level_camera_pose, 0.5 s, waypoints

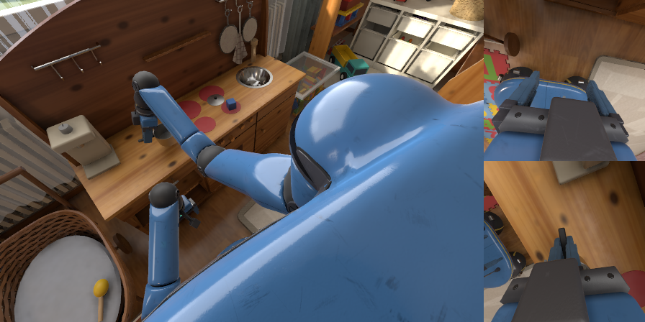R -363 580 491, -32 93 -17, -48 0 88, 11. L -213 728 220, 0 100 0, 70 0 71, 94. Camera 1181, 0 83 55, 100 0 0
R409645373468593483452500588011 L447682305500600500570500571094

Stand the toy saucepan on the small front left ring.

R434646400467593487464500593000
